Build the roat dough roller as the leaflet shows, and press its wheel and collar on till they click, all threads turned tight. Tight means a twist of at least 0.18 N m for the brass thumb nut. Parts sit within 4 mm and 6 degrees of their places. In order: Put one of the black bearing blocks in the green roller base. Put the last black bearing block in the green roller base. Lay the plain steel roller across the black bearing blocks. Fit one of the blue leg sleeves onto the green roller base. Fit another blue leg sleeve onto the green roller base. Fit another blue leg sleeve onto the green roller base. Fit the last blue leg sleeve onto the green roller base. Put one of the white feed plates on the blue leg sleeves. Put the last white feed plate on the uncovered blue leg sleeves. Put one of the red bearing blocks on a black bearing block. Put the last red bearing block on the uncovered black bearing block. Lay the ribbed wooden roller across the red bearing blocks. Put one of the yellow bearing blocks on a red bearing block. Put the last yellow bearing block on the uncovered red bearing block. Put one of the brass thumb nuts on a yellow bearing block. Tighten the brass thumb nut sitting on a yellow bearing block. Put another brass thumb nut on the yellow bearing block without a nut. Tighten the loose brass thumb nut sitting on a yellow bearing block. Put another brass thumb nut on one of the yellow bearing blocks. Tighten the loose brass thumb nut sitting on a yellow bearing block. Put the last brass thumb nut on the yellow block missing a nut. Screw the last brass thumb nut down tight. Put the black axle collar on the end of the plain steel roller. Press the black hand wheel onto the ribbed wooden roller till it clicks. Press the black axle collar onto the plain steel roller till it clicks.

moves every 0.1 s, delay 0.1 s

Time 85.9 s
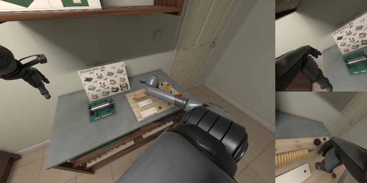C545 R537646398500600501551499586030t517523624i526570624m506570624r487540566e586596308 L397572326500600499566499425096t517513622i529394623m506393625r482393621e384533223 E459545

R557505522500516500500e503497501
R557505522500516499500e500497504
R558505522500516499500e498496507
R556507521500516500500e495497509
R548514518500514500500e491500510
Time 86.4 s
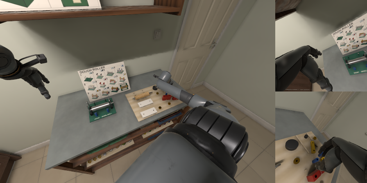C545 R569649409500600500574500567030t517523624i526570624m506570624r487540566e587593309 L397572326500600499566499425096t517513622i529394623m506393625r482393621e384533223 E459545

R537520514500510499500
R521520508501506499500
R506516503
R500510500
R499504499
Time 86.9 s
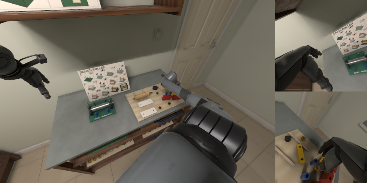C546 R586658415500600500584500554030t517523624i526570624m506570624r487540566e582595313 L397572326500600499566499425096t517513622i529394623m506393625r482393621e384533223 E459545

R499501500
hold
hold
hold
R499506499
R499512498
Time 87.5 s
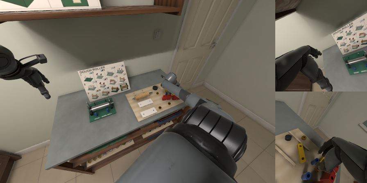C545 R586660415500600500584500554030t517523624i526570624m506570624r487540566e582595313 L397572326500600499566499425096t517513622i529394623m506393625r482393621e384533223 E459545

R500515498
R500515499
R500511500
R500507500
hold
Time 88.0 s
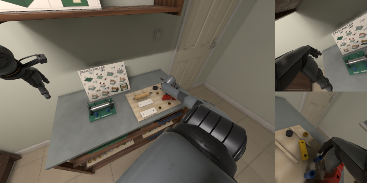C545 R586667415500600500584500554030t517523624i526570624m506570624r487540566e579597313 L397572326500600499566499425096t517513622i529394623m506393625r482393621e384533223 E459545

hold
hold
Rt500505500i500496500m500495500
hold
Rt500505500i500496500m500495500
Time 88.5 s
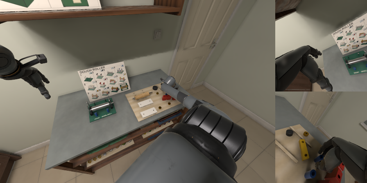C545 R585667415500600500584500554026t517526624i525568624m506567624r487540566e579598313 L397572326500600499566499425096t517513622i529394623m506393625r482393621e384533223 E459545

Rt500504500i500496500m500495500
Rt500504500i500496500m500495500
Rt500504500i500496500m500495500
Rt500504500i500496500m500495500
Rt500504500i500496500m500495500
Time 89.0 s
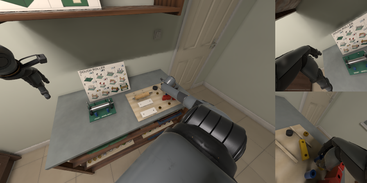C545 R585667415500600500584500554013t517532624i525562624m506560625r487540566e579598313 L397572326500600499566499425096t517513622i529394623m506393625r482393621e384533223 E459545

Rt500501500i500501500m500499500
Rt501510497i500496499m500496498r500500499
Rt502520493i499491497m500492496r500500497
Rt503525489i499487495m500488493
Rt502523490r500500497
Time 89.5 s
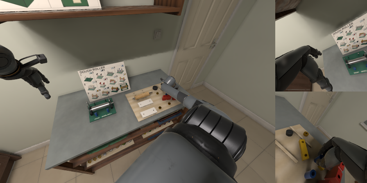C545 R585667415500600500584500554008t518535623i525561625m506558625r487540564e579598313 L397572326500600499566499425096t517513622i529394623m506393625r482393621e384533223 E459545

Rt501520493i499488496m500489495r500500497
Rt500515495i499490497m500491496r500500497
Rr500500497
Rr500500497
R500496500
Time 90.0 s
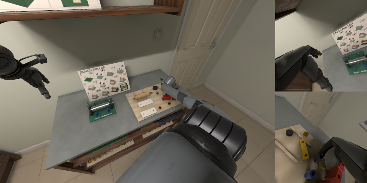C545 R585667415500600500584500554007t517535623i525561624m506557624r487540560e579598313 L397572326500600499566499425096t517513622i529394623m506393625r482393621e384533223 E459545

R500489500
R500477500r500501499
R499463499
R491456498500498500500e516484498
R477458496499494500500t501518494r500501499
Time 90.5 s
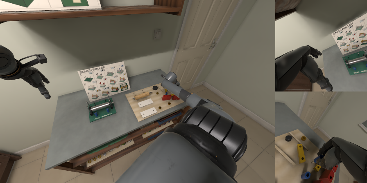C545 R585655415500600501584500554007t517535623i525561624m506557624r487541558e583595312 L397572326500600499566499425096t517513622i529394623m506393625r482393621e384533223 E459545

R462468494499490500500t501520492i499489496m500490495
R449482492500487500500t502522491i499487495m500488494r500501499
R441491490500486500500t502523490
R439494489499485500500e494503504
R439494490499484500500e492502507
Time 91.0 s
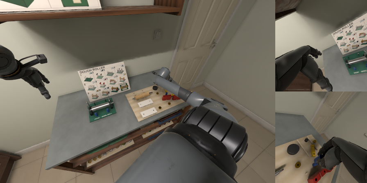C545 R560643411501600501571499571007t517536623i525561624m506558624r486543556e585593312 L397572326500600499566499425096t517513622i529394623m506393625r482393621e384533223 E459545

R440494490500485500500e490503508
R440494490500485501500e487504510
R440494490499485501500t501520493i499488496m500489495e484504511
R439494489499485501500t501517493i499489496m500490495e482505512
R439494489500485501500t500515495i499490497m500491496
